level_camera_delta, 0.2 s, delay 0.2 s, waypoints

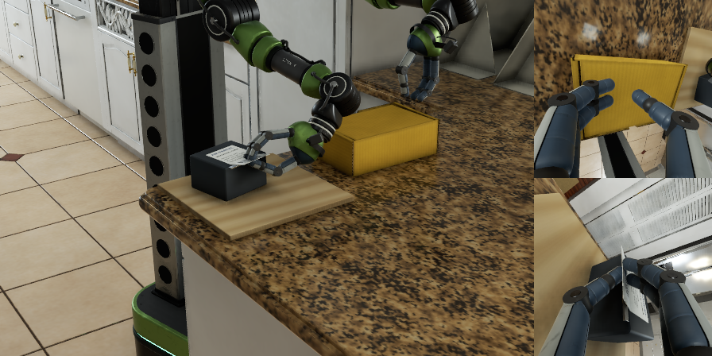R -40 634 1555, -90 14 -42, -27 -93 26, 0, tips 0 -5 145, 12 7 146, -12 10 146. L 315 576 1795, -26 92 -28, -79 -37 -49, 22, tips 0 20 145, 12 -19 147, -12 -19 147. Base. Camera 1651, -1 40 92, 100 2 0

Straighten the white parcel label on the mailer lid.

R499496500500499499500t500509495i500493497m500491497 L499500500500500499501t500499500i500500499m500499500 B500500500
